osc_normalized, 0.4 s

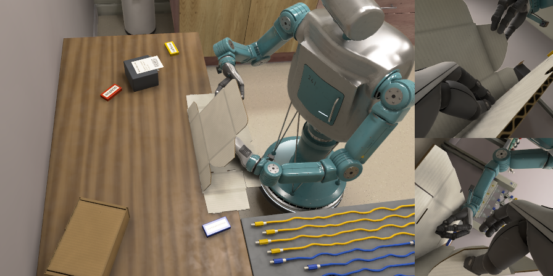R 469 -182 896, 87 40 -29, -42 91 -1, 51, tips 17 14 125, 21 80 126, 4 80 125. L 553 -83 790, 26 -79 -56, -18 53 -83, 0, tips 14 -50 121, 23 -53 126, 4 -51 126. Base. Camera 1162 553 1940, -40 -47 -79, -81 59 6

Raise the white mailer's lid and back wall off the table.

[-0.119, 0.053, -0.150, -0.134, -0.180, -0.015, 0.01, -0.004, -0.007, -0.005, 0.000, 0.000, 0.000, 0.000, 0.000, 0.000, 0.000, 0.000, 0.000, 0.000, 0.000, 0.000, 1.00, 0.000, 0.000, 0.000, 0.000, 0.000, 0.000, 0.000, 0.000, 0.000, 0.000, 0.000, 0.000]
